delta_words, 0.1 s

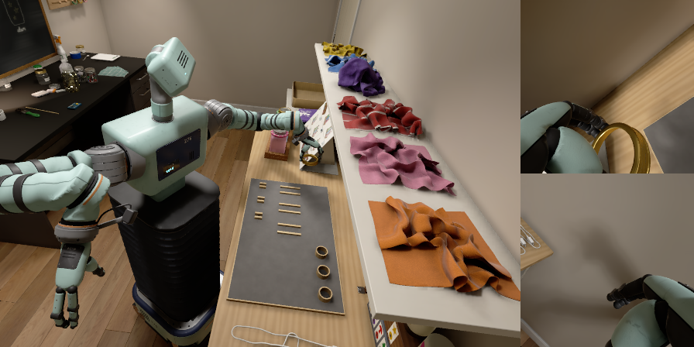R -283 531 292, 0 100 0, -9 0 -100, 81, tips 13 -10 103, 18 89 104, 3 90 105. L 266 694 1035, 2 100 -1, -99 2 -15, 67, tips 13 -1 105, 18 -80 105, 3 -80 105. Base. Camera 852, 4 61 79, 100 -7 0

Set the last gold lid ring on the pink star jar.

R right 0 L left 6 up 11 away 60 ccw 9 close 15t500486500i500511501m500504500 B500500500
